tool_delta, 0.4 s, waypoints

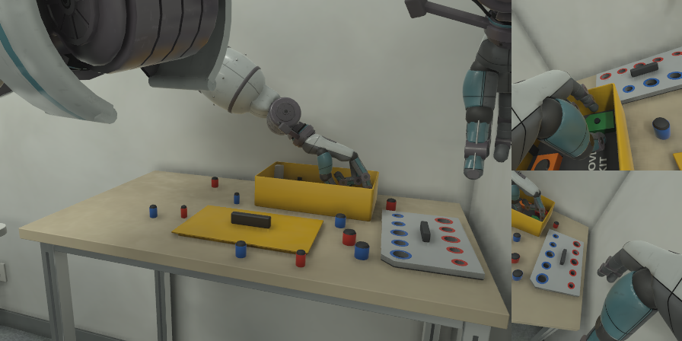R 308 114 544, 0 100 0, 58 0 81, 119, tips 21 -14 152, 30 130 154, 6 130 155. L 223 310 970, 18 96 -23, -98 20 7, 14, tips 23 -50 152, 30 -115 155, 9 -55 92. Base. Camera 351, 0 25 97, 100 -2 0

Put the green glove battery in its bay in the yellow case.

R500501500 L501499494500500500512t498509502i501494499m500500500 B500500500
